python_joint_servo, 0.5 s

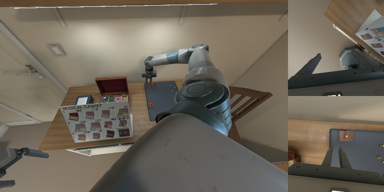R joints 55 74 -81 86 -100 64 -117, 507 -611 77, 2 -2 -100, -76 -65 0, 25. L joints 114 -23 147 115 85 40 103, 529 288 190, 0 0 -100, 0 -100 0, 128. Torso joints 851. Base. Head -50 52. Camera 104 -61 769, 39 -47 -79, -77 -64 0
right.servo_j([0.967, 1.288, -1.417, 1.503, -1.745, 1.121, -2.038])
right.gripper.move(0.025)
left.servo_j([1.997, -0.407, 2.564, 2.005, 1.478, 0.694, 1.790])
left.gripper.move(0.128)
torso.move(0.851)
base.move(0.000, 0.000, 0.000)
head.move(-0.871, 0.908)

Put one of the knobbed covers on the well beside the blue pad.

right.servo_j([0.926, 1.284, -1.404, 1.320, -1.732, 1.026, -2.179])
left.servo_j([1.996, -0.406, 2.563, 2.005, 1.478, 0.694, 1.789])
